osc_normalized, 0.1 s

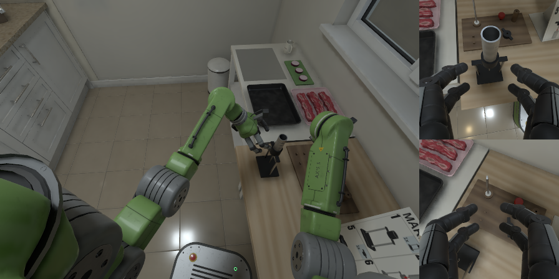R 569 -323 230, 42 -41 -81, -71 -71 0, 34, tips 18 -25 146, 18 25 147, -18 25 146, -18 -25 147. L 552 -89 221, 9 -66 -74, -99 -14 0, 66, tips 18 41 147, 18 -41 147, -18 -41 147, -18 41 147. Base. Camera 103 15 821, 55 13 -82, 22 -97 0

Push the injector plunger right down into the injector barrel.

[0.059, -0.056, -0.036, 0.030, 0.026, 0.006, 0.47, 0.000, 0.000, 0.000, 0.000, 0.000, 0.000, 0.000, 0.000, 0.000, 0.000, 0.000, 0.000, -0.015, -0.012, -0.022, -0.191, -0.040, 0.040, -0.05, 0.000, 0.000, 0.000, 0.000, 0.000, 0.000, 0.000, 0.000, 0.000, 0.000, 0.000, 0.000, 0.000, 0.000, 0.000]
